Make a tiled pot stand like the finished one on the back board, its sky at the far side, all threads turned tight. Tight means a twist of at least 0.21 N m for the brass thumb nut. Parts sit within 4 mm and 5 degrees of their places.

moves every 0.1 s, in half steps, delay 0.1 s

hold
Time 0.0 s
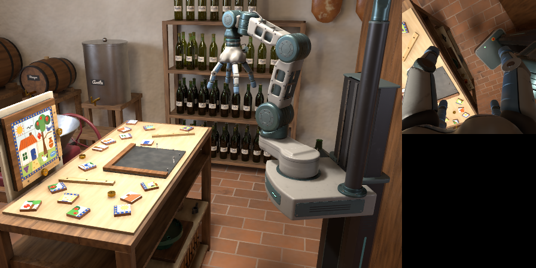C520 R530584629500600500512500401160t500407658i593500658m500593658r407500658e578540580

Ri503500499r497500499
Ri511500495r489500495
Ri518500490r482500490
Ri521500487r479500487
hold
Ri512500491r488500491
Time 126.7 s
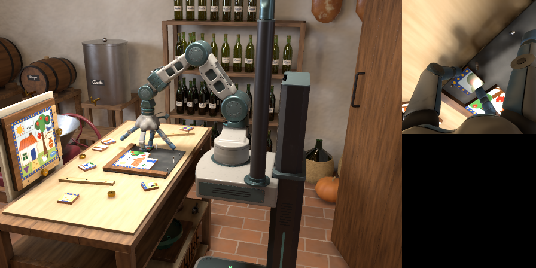C520 R435660646493600502475500403051t500465657i627500635m500535657r374500636e495552630

Rt500490500m500511500r501500501
Rt500487500i499500501m500513500
Rt500491500m500509500
Ri498500502r501500501
R500500497m500506501
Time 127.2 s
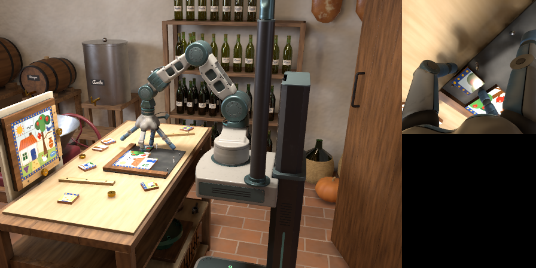C520 R435660646493600502475500403074t500452658i626500637m500544657r375500637e495552630

Rm500506501
Rm500507501
Rm500508501
R497498498492498497500m500509501
R492494501481498492500
R490490503472498493500m500510501
R494490501472500501500
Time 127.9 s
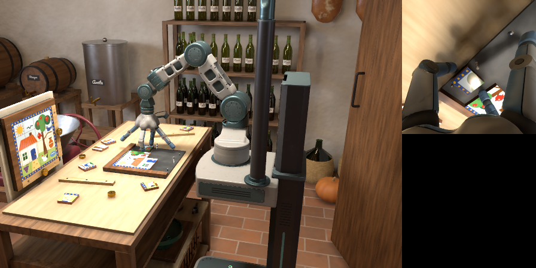C520 R435660646495600498475497403075t500451658i624500638m500545657r376500638e494553633

R497492490479500504500m500507501
R496494479m500498500
R492498471496500502500m500495500
R492500468
R492500471t500501500
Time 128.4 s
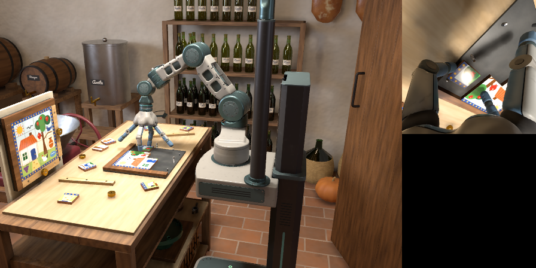C520 R433658642495598481476481405082t500451658i624500638m500552658r376500638e493554637

R494500475
R497500485
R498500493
R500500500
R503496510t500502500
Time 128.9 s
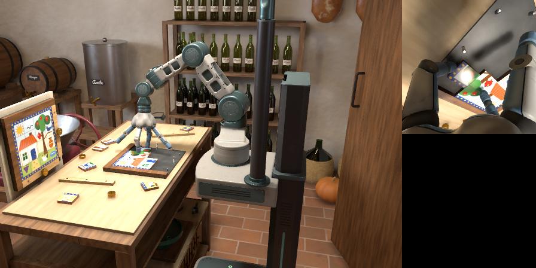C520 R432658637495598481476480405080t500450658i624500638m500549658r376500638e492553635

R503484515
R503464512
R514460485
R537476450
R546496437
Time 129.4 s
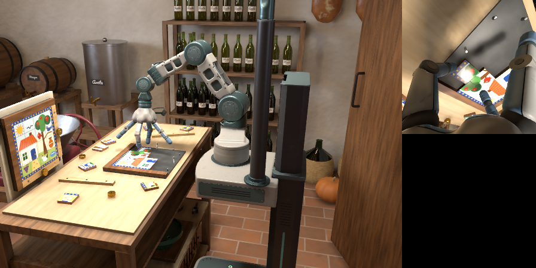C520 R433652638494598481476480405078t500452658i624500638m500549658r376500638e496551635

R537506445
R521518466
R507530485
R500532497t500499500
R494522501e486518505
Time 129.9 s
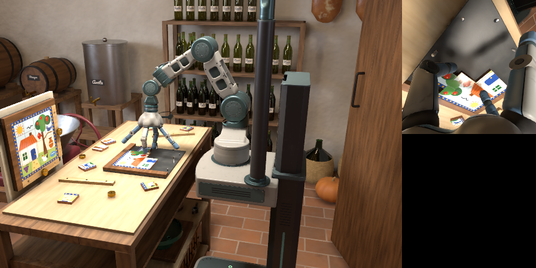C520 R441655627494598481476480405078t500452658i624500638m500549658r376500638e501548629

R490512503
R484504505
R471500508
R463500509
R463500509
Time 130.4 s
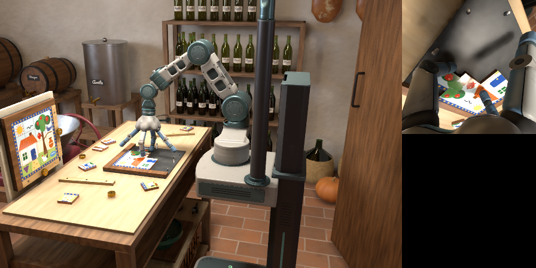C520 R437658628495598481476480405079t500451658i624500638m500549658r376500638e497551630

R467500507500500500500
R472500506
R481500505
R490500503
R494500501t500501500
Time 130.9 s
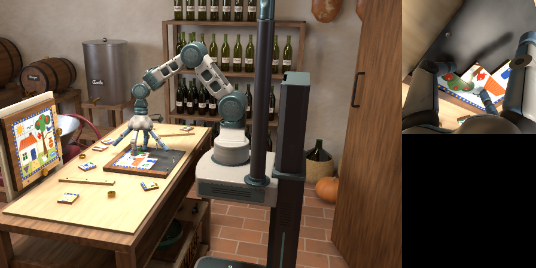C520 R429658630495598481475480405079t500451658i624500638m500549658r376500638e490553632

hold
hold
hold
R508498496503500500500
R515494494506500499500
R514474495
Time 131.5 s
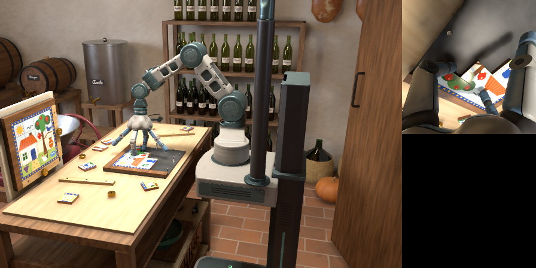C520 R429658629495598481475481405079t500452658i624500638m500549658r376500638e491553632

R509458502501502498500t500499500
R513464523501514498500
R524482547502528497500
R541494575504544495500
R552500596504556495500
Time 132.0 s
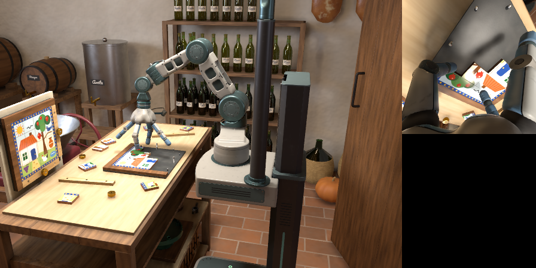C520 R433651634494599485465484408079t500451658i624500638m500549658r376500638e497549631

R558500608504564495500
R560500612502566494500
R560500612502568494500e534506531
R558500614502568494500e529512535
R561500614501566493500e523512538
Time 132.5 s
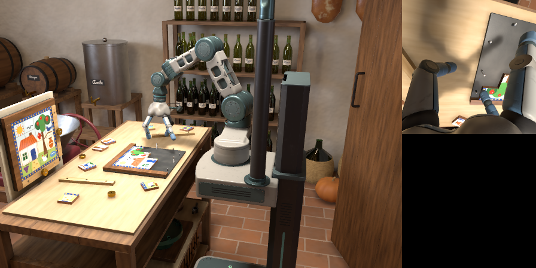C520 R448651662492599491420489442079t500451658i624500638m500549658r376500638e507548638

R558500614501566493500e516512541
R558500614501568493500e514516544
R560500612499568492500
R560500612498566493500
R557502613499566494500
